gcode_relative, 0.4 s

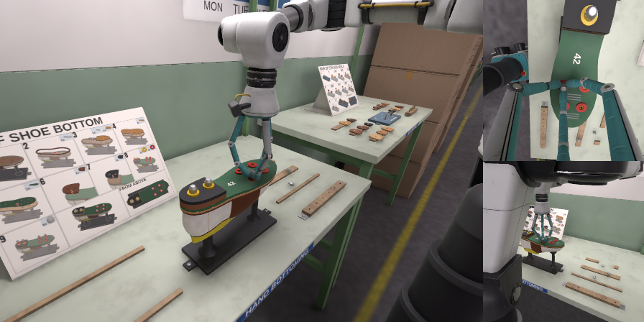R 442 18 190, 0 0 -100, 77 -64 0, 12, tips 0 -12 199, 11 6 199, -11 6 199. Base. Camera 242 495 482, 39 -80 -45, -89 -46 5

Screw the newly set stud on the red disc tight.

G91 G1 X-0.1 Y-0.1 Z0.4 A-0.2 B-0.2 C-46.5 S0.0
